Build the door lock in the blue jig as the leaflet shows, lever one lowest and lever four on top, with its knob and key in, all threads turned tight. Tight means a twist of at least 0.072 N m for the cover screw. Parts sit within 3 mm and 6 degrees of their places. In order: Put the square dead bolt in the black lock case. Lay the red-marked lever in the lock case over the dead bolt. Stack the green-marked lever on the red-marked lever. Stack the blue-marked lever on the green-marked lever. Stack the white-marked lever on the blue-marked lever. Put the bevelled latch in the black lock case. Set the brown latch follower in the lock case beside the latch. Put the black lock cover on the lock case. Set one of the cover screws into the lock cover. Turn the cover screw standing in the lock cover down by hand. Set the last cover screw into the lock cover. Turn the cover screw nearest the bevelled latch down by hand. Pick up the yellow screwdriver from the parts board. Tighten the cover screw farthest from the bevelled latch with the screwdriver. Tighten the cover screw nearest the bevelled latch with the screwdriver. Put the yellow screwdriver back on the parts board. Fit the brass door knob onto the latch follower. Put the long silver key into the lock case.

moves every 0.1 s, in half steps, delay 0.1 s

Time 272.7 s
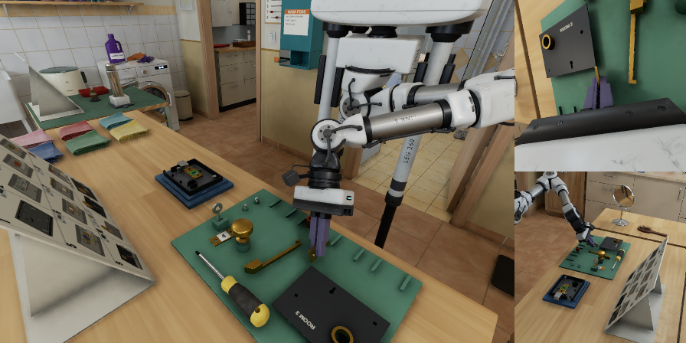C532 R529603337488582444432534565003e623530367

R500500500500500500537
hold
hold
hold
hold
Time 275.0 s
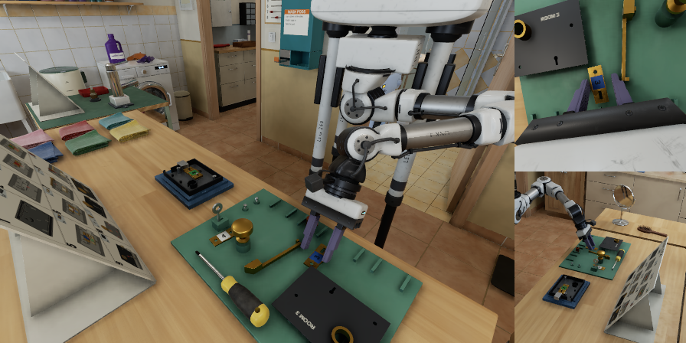C532 R528605340466587465428500569040e637543373

hold
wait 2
R504500496500498500500
R507500493500496500500
R507502493
hold
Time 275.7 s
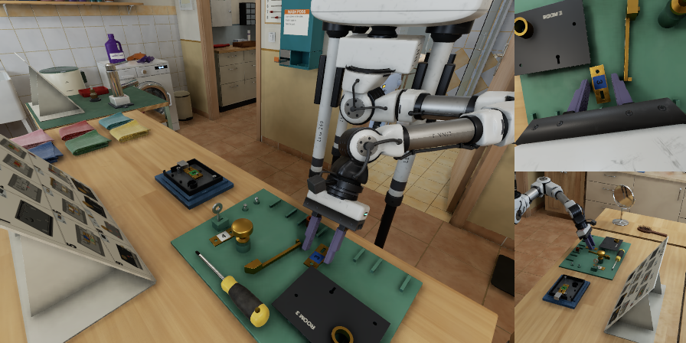C532 R529605339467587464427500568040e638543373

R501504499
R500504500
R500504500
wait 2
R500502500501500499460
hold
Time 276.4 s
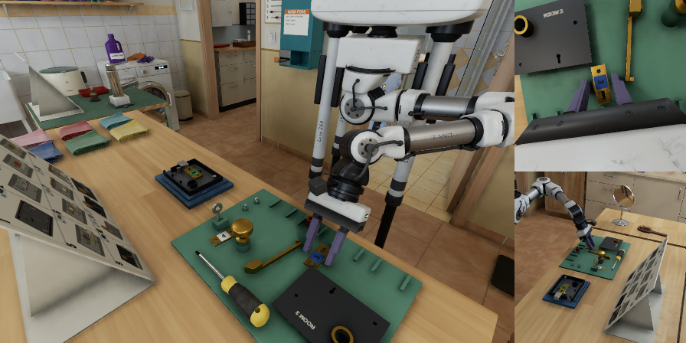C532 R529606339467587464427500568040e638543373

hold
hold
hold
hold
R501502499
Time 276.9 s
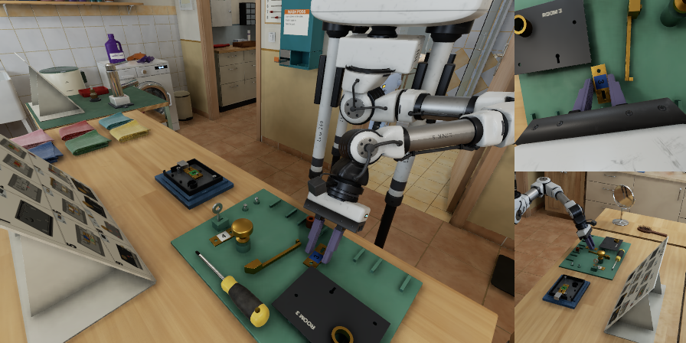C532 R529606339467587464427500568027e637543373

hold
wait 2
R500480500500494500500
R494458506500488500500
R475438523499476501500
R453432544499466501500
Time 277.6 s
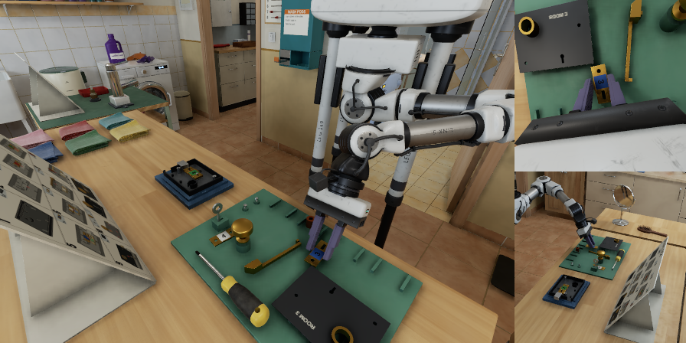C532 R529600340469587463423500563027e635539372

R434446561500460500500
R422466573500458500500
R417484578500456500500e356482437
R417492581501456501500e339498446
R417500581501456501500e332490464
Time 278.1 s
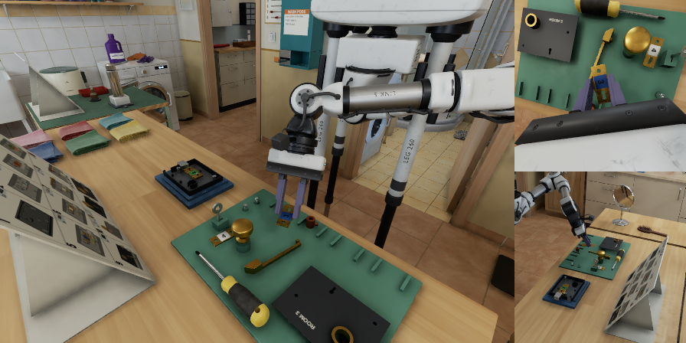C532 R510590357485587454405500531027e602529358

R418500580500458500500
R418500583500458500500
R418500583500458500500
R417500584500458500500
R417500584501458501500e353492544
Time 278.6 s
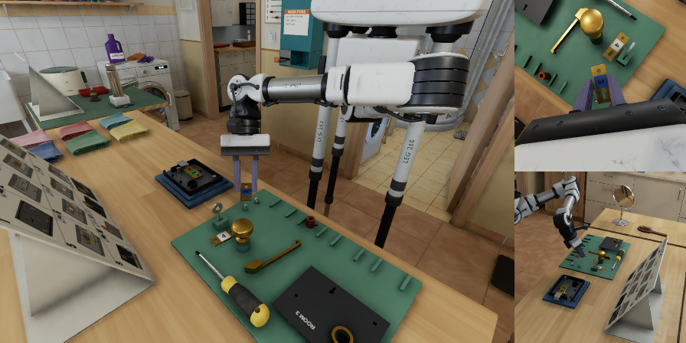C532 R489590377504587451400501493027e558525359

R418500583500458503500e365494554
R421500582499458501500
R424502580500460500500
R428502572501464501500
R438504565501468501500
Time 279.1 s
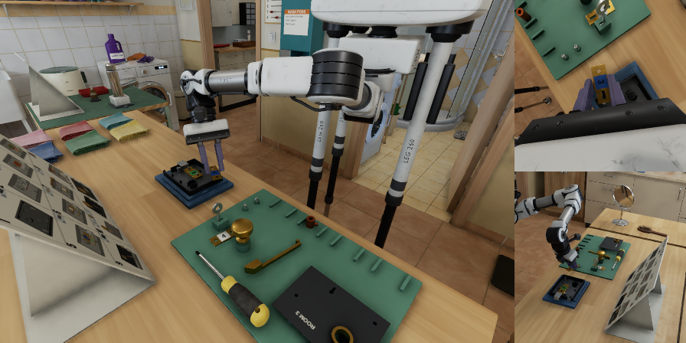C532 R468590398522587456410500456027e527526374

R446504556500472500500e433508558
R453508549500476500500e443506554
R460510542500478500500e456500549
R470514532500482500500e470496540
R478516523500488503500e477500530
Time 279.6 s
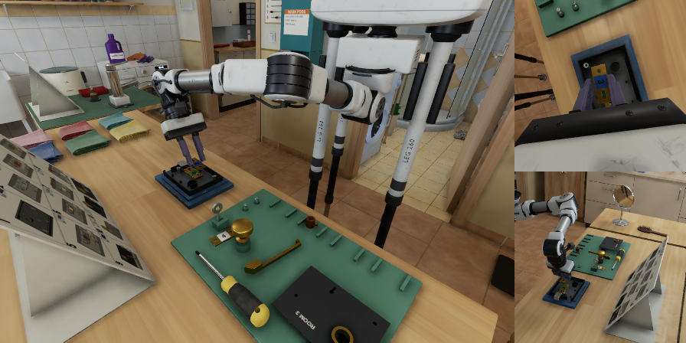C532 R455592411532587463423501436027e512528388

R486520514500492503500
R494522506500494500500
R499516501
hold
hold
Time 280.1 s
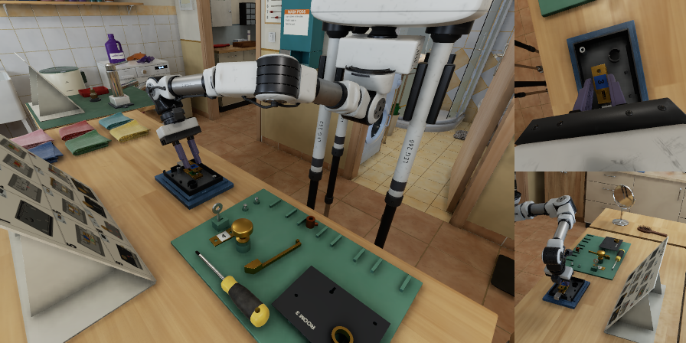C532 R453596414533587465427500431027e510530390

hold
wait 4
R499500499
R497502497
R499506499
R500508500
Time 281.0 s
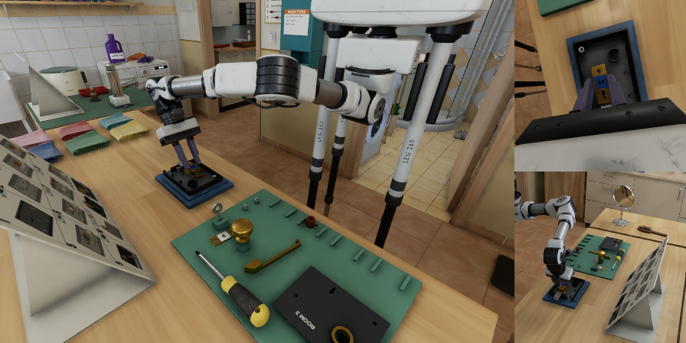C532 R452597414533587465427500431027e510530390

R500510500
R499512501
R499512501
R500510500
R501508499
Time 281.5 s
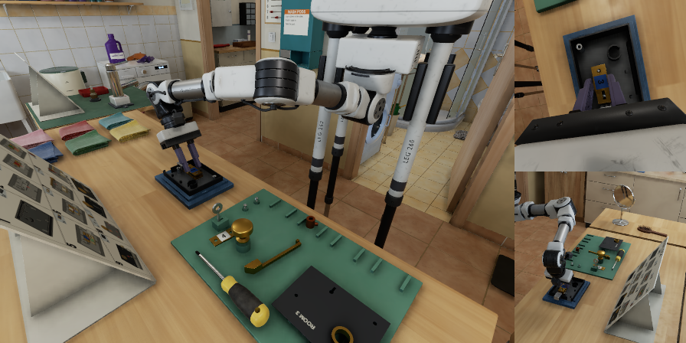C532 R452600414533587465427500431027e509531390

R501508499
R500504500
hold
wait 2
R500500500500498500510
R500500500500498500507
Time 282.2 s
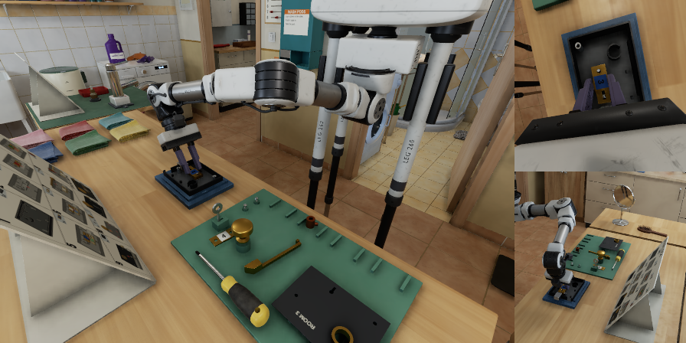C532 R452601414533587465427500431027e509532390

R500500500500500500500
hold
hold
hold
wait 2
R499480499501508501504
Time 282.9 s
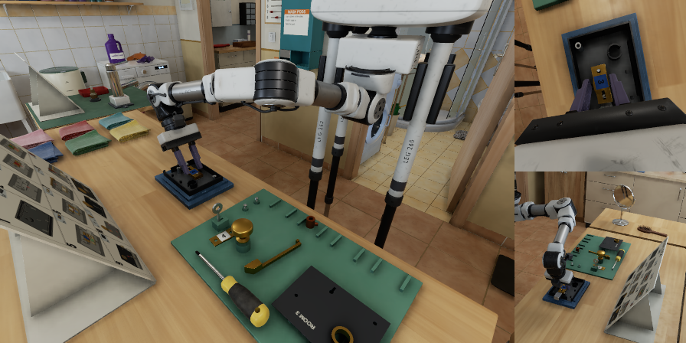C532 R452601414533587465427500431034e509532390

R500456494504518504500
R502426483509534505500
R508412466513546507500
R516414443514554508500
R524428423516556507500
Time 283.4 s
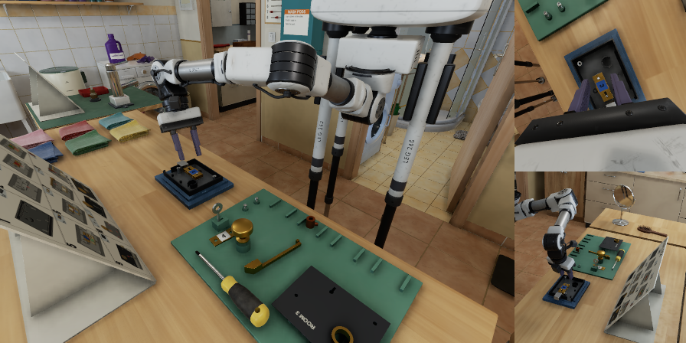C532 R454583407517592464409500458038e522521382

R529448409517556505500e600486424
R533468402517556502500e600524416
R536484396517556502500e599542420
R537494394517556500500e597542433
R539502399517554497500
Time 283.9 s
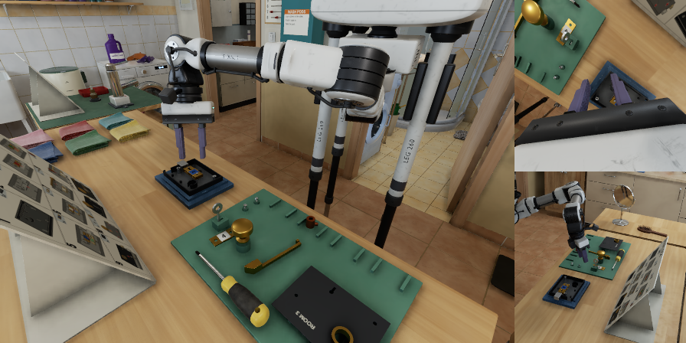C532 R463575382498597475400500508038e548525363

R537510406515552495500
R535520414514550497500
R534528421513546495500e555528477
R528536433511542494500
R524542443510538493500
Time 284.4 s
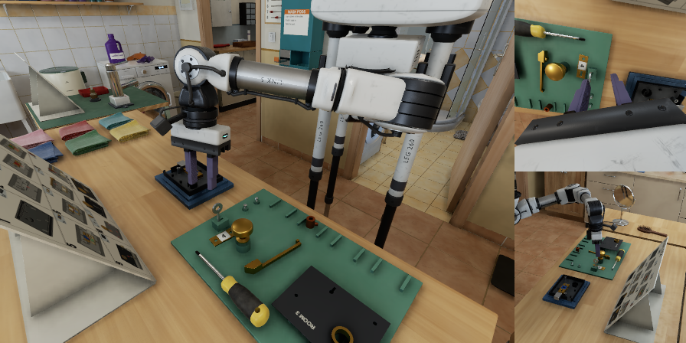C532 R472580360494599489413500549038e564534355

R519552454510536493500
R516560463508536494500
R512566476508536494500
R510568484507534493500
R505558491504526493500
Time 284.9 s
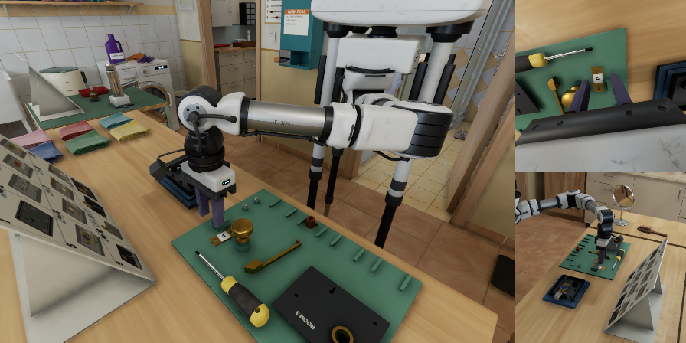C532 R476596351498600499433499574038e567544352

R503542497501516496500
R500520500501506499500
hold
hold
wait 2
R500512497
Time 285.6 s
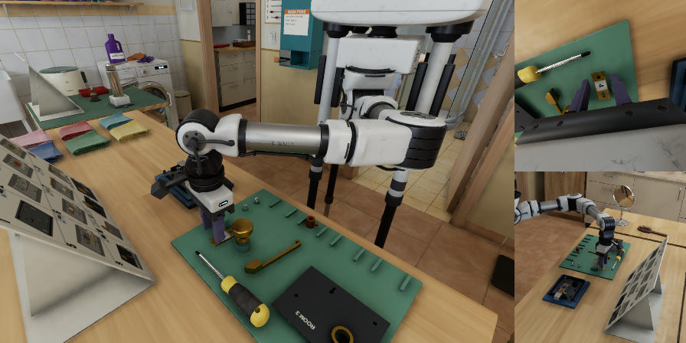C532 R476601351500600500438500579038e566547352

R500524494
R501528496500498500500
R501522499
R500514500
R500506500
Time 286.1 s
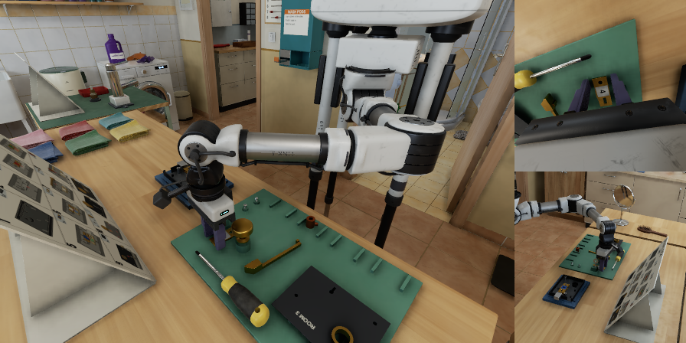C532 R476607350500600500438500578038e567550352

hold
hold
R500502500500500500462
hold
hold
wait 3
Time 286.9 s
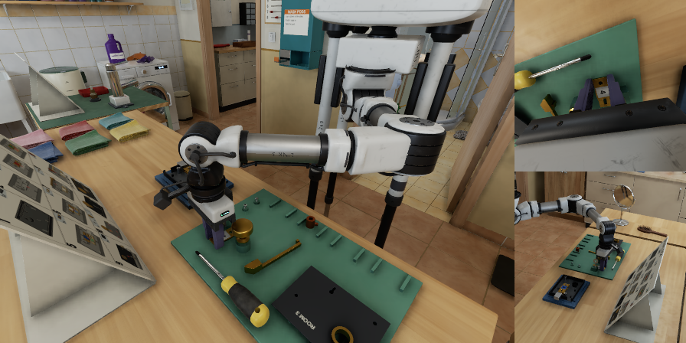C532 R476607350500600500438500578026e567550352

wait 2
R500484500
R500466500
R500450500
R500446500
R500446500
R500446500
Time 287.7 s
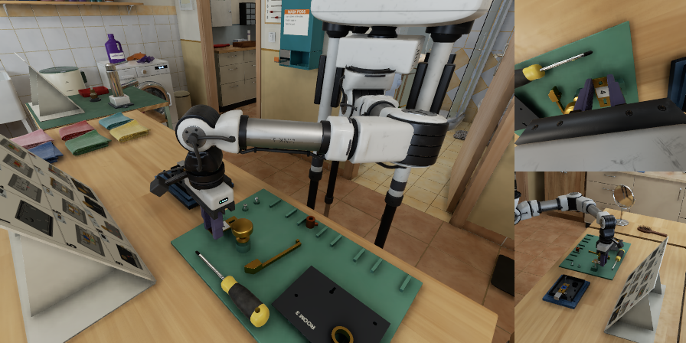C532 R476597350500600500438500578026e566544352

R499446501
R499450507500494500500
R489466531500476500500
R480482558500456500500
R472494581500442500500
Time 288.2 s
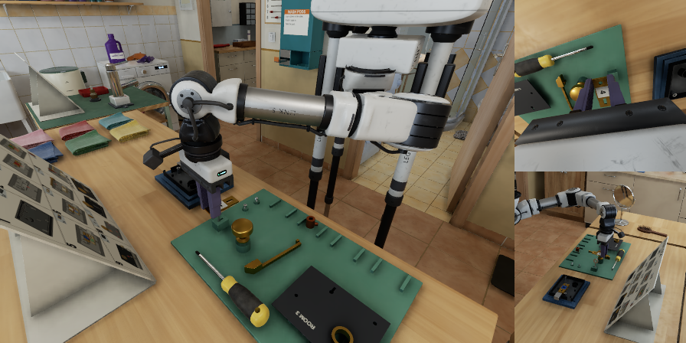C532 R475585354499600500429500571026e564538354

R470498590500434500500e465488511
R470500593500432500500
R468500591500432500500
R468500591500432500500
R470500593500432500500
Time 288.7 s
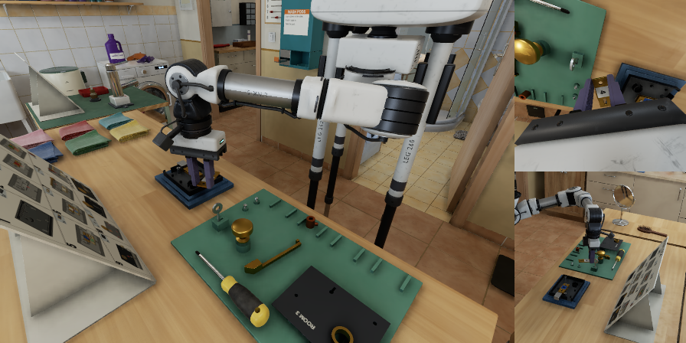C532 R467585378500600500402500519026e553533358

R471500588500434500500
R472502584500438500500
R474508577500442500500
R476514568501448501500
R482520557501456501500
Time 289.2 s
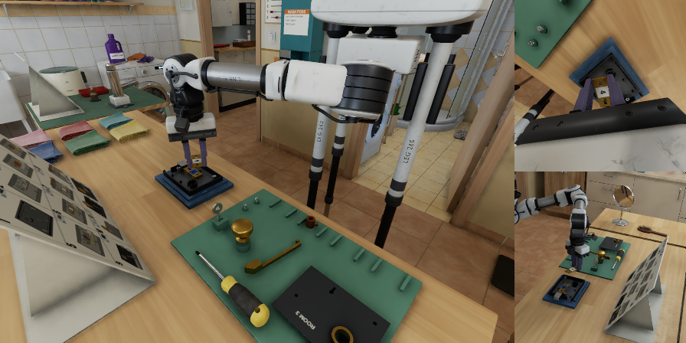C532 R459586400500600499407500464026e541528365

R486526547500460500500
R489532534500464500500
R491536524499468501500
R496536513500474500500
R499532507500482500500e491516497
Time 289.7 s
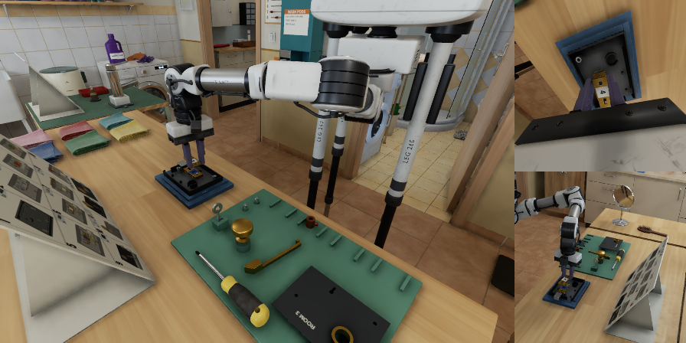C532 R456594409500600499424499435026e535528368

R499518501
hold
hold
hold
hold
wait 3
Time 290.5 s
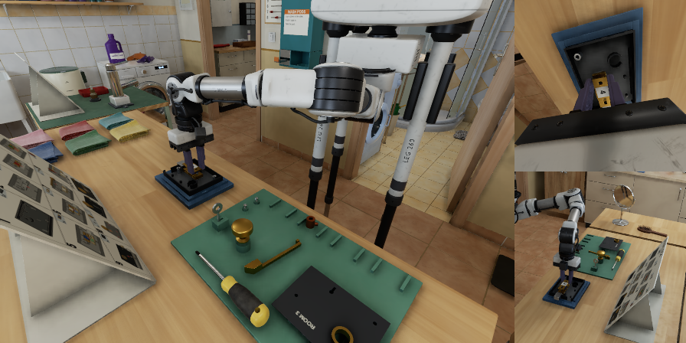C532 R456597410500600499428500431026e535530367

R501500501500498500500
R501502501
R500508500
R500510500
R500512500
R500510500
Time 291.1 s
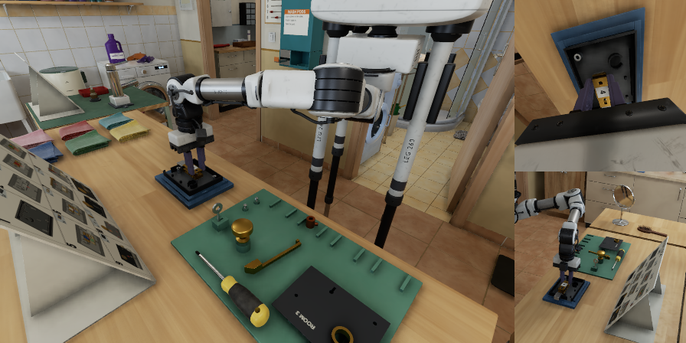C532 R456599410500600499428500430026e535530367

R500510500
R500508500
R500506500
R500504500
R500502500
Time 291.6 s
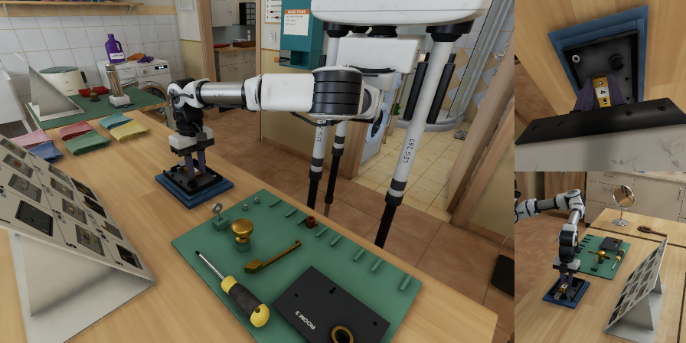C532 R456601410500600499428500430026e534531367

hold
hold
R500500500500500500510
R500500500500500500506
hold
hold
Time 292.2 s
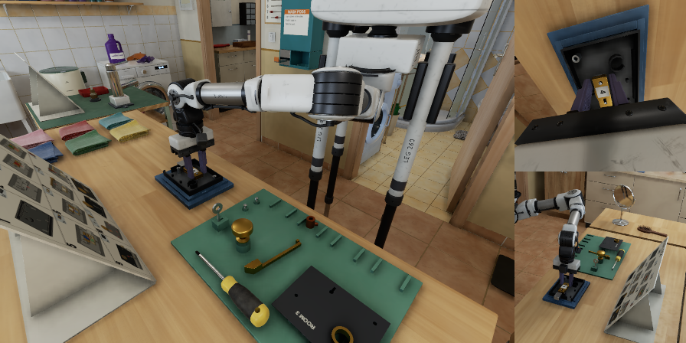C532 R456601410500600499428500430036e534531367

hold
hold
hold
hold
R501480499499500499511
R504456493
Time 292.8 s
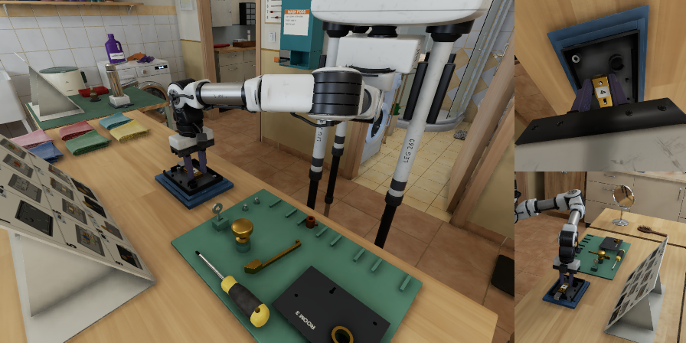C532 R456600410500600499428500430032e535531367

R514432477497502497500
R524422454496504496500
R537428433494506494500
R545444415494506494500
R550460404494504494500
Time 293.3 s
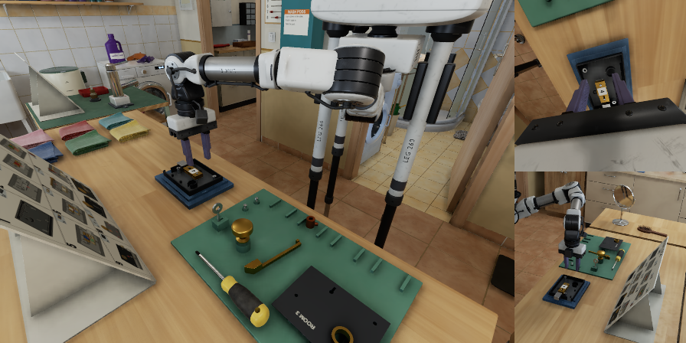C532 R463583396504600495426499433043e545522365

R551472400494504494500
R553484398493506493500e560500480
R554492397493506493500
R553498395494504494500
R553498395494504494500
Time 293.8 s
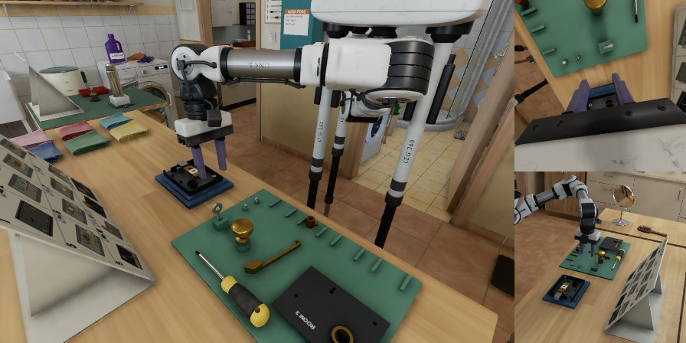C532 R477578370508599490423499436043e561521361

R553504398494504494500
R550510404494504494500
R546516411494504494500
R542520418494504494500
R535526428493504496500
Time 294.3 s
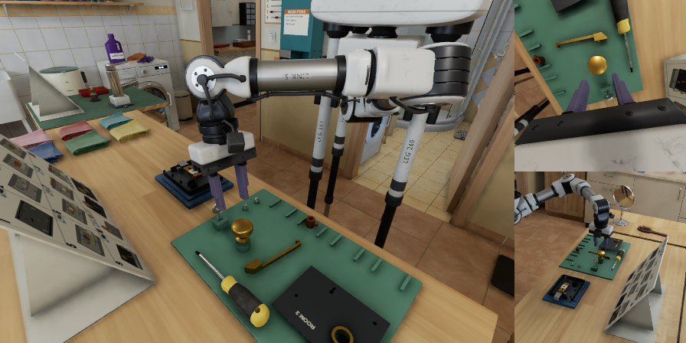C532 R490581345512598484420500440043e573523358

R531532438494504497500
R526538450
R522544457497502497500
R515552470496502496500
R509554479494504497500
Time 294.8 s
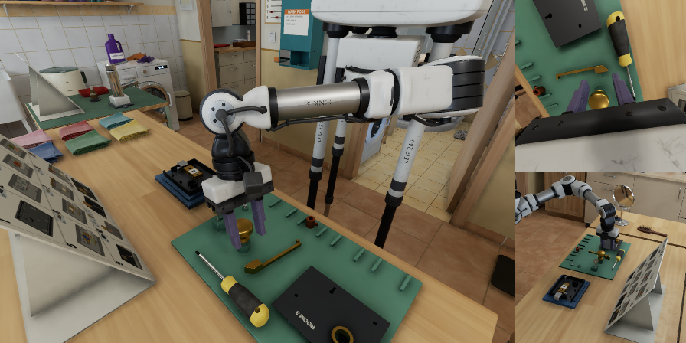C532 R496592333515597481419500442043e577527356

R504548490
R504536496
R500520500
hold
hold
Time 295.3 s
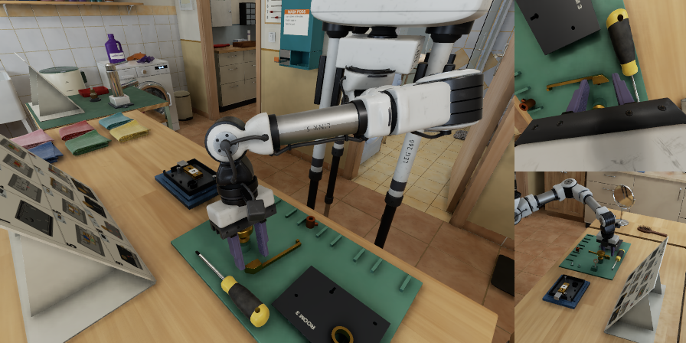C532 R497600331514597479418500443043e578531355

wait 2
R500508500
R503518500
R503524500
R500522500
hold
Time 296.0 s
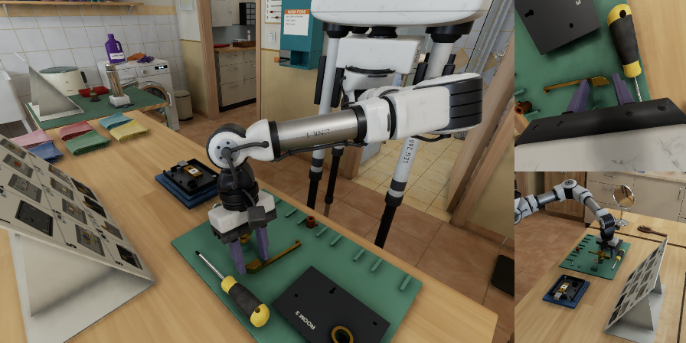C532 R497604331515597479418500443043e578533354

R500504500
hold
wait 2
R500500500499500499460
R500500500499500499460
R499500501500500500460
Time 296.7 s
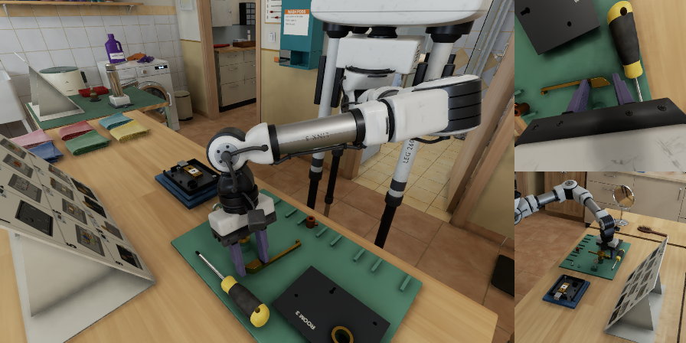C532 R497604331515596478418500443043e577533354

hold
R500500500500500500468
hold
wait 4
R500482500
R500462500
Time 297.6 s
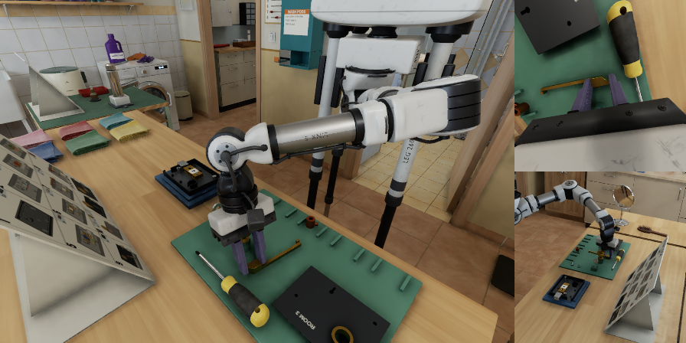C532 R497604331515597478418500443030e577532354

R500446500
R499442501500502500500
R496434507500510500500e502478507
R486428517500520500500
R466432545500530500500
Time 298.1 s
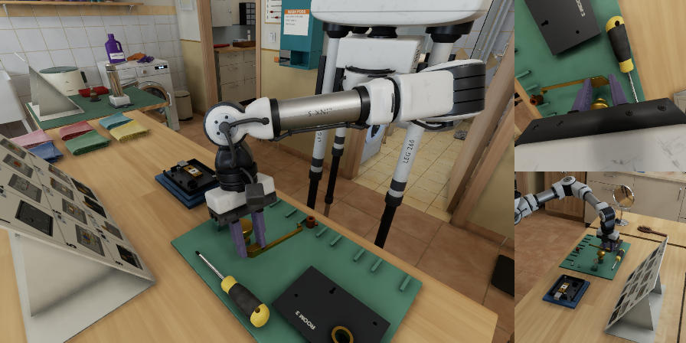C532 R496589332514597478415500447030e578526356

R444444573501538499500
R430464591501542499500e451504503
R427480596500542500500e445522497
R427494597500542500500
R426498598500542500500
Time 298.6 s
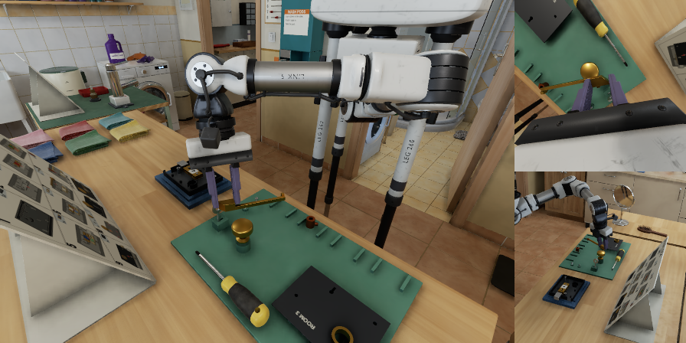C532 R481579353505597474402500479030e566525358

R425498599500542500500
R425498599500542500500
R425500599501540501500
R425500599501540501500
R425500599500542500500
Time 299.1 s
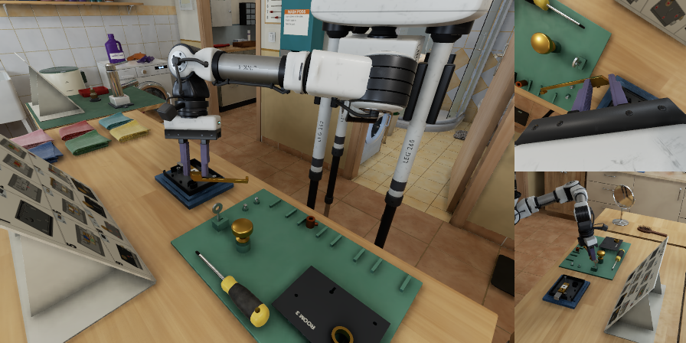C532 R461579379496597474401500517030e546526363

R426500598500542500500
R432504595500538500500e427514536
R437508586501536501500
R444514576501532501500
R451520566500528500500
